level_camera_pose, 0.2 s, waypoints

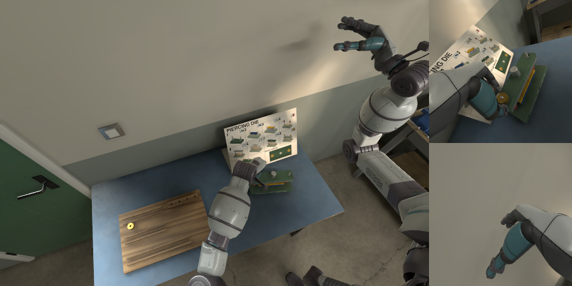R 414 415 701, -91 0 41, 41 -6 91, 119, tips 21 -14 152, 30 130 154, 6 130 155. L 181 1028 478, 0 100 1, -53 1 -85, 24, tips 22 -27 153, 22 -89 155, 9 -53 88. Base. Camera 1156, -2 83 55, 100 3 0
R603604425409500541541494591119t500500500i500500500m500500500 L545757370500600501447501415024t500500500i500500500m500500500 B500500500

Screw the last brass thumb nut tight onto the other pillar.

R603604425408500540540494592119 L543750369501600500447501415025t499501500i499500500m500499505
